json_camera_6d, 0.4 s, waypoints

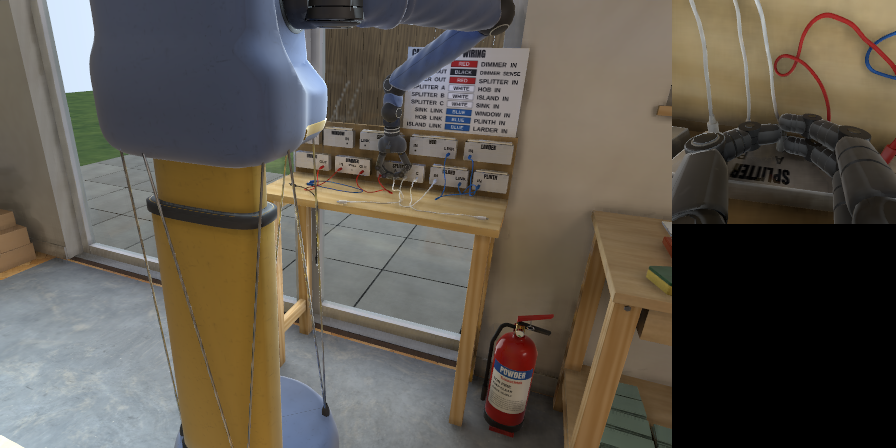R 228 -188 1784, 8 88 46, -93 -10 34, 0, tips 0 -14 160, 15 3 160, -15 10 162. Camera 1377, 1 -93 -37
{"arm": {"position": [0.228, -0.188, 1.784], "rotation": [-0.348, 0.456, -0.819, -0.934, -0.098, 0.343], "gripper": 0.000, "thumb": [0.000, -0.014, 0.160], "index": [0.015, 0.003, 0.160], "middle": [-0.015, 0.010, 0.162]}}

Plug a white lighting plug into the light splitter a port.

{"arm": {"position": [0.228, -0.189, 1.784], "rotation": [-0.349, 0.456, -0.819, -0.934, -0.099, 0.343], "gripper": 0.000, "thumb": [0.000, 0.004, 0.147], "index": [0.015, -0.009, 0.151], "middle": [-0.015, -0.008, 0.151]}}
